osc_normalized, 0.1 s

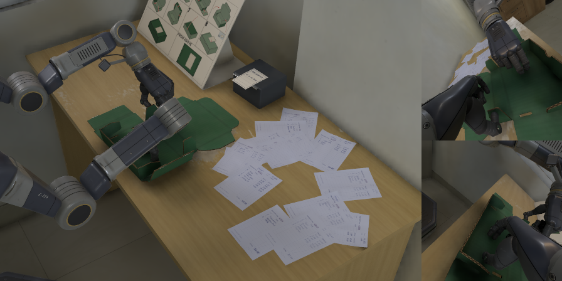R 522 -35 17, 0 0 -100, -6 100 0, 37, tips 15 21 124, 24 73 125, 6 72 125, -10 40 66, -21 39 60. L 616 79 45, 2 -7 -100, -29 96 -7, 29, tips 16 -17 107, 16 -78 108, 6 -43 74, -10 -40 66, -21 -39 59. Base. Camera 64 -1042 1060, 41 62 -67, 84 -55 0

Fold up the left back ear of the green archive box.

[0.000, 0.000, 0.000, 0.000, 0.000, 0.000, 0.23, 0.000, 0.000, 0.000, 0.000, 0.000, 0.000, 0.000, 0.000, 0.000, 0.000, 0.000, 0.000, 0.000, 0.000, 0.000, 0.008, -0.069, -0.029, 0.000, 0.000, 0.000, 0.40, 0.000, 0.000, 0.000, 0.000, 0.000, 0.000, 0.000, 0.000, 0.000, 0.000, 0.000, 0.000, 0.000, 0.000, 0.000, 0.000, 0.000, 0.000]
